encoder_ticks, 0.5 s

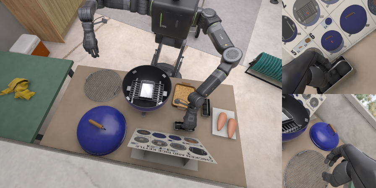R joints 116 75 -95 100 96 -68 4, 495 -370 301, -1 0 -100, 93 38 -1, 21, tips 15 29 124, 24 64 125, 6 65 126, -10 40 66, -21 39 59. L joints 91 39 -111 66 64 -42 56, 667 315 52, 0 1 -100, -98 -18 0, 0, tips 16 -47 122, 26 -50 125, 5 -50 123, -13 -49 121, -27 -51 109. Torso joints 244. Base. Camera 979 159 973, -41 -20 -89, -37 93 -3
3370,2898,971,3186,3139,1274,2094,21,15,29,124,24,64,125,6,65,126,-10,40,66,-21,39,59,3088,2491,789,2800,2774,1567,2688,0,16,-47,122,26,-50,125,5,-50,123,-13,-49,121,-27,-51,109,244,0,0,2048

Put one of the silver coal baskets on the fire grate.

3371,2899,972,3187,3139,1272,2095,21,15,29,124,24,64,125,6,65,126,-10,40,66,-22,39,60,3125,2501,771,2827,2797,1555,2680,0,19,-70,110,19,-35,117,5,-47,121,-12,-44,120,-27,-50,109,243,0,0,2048
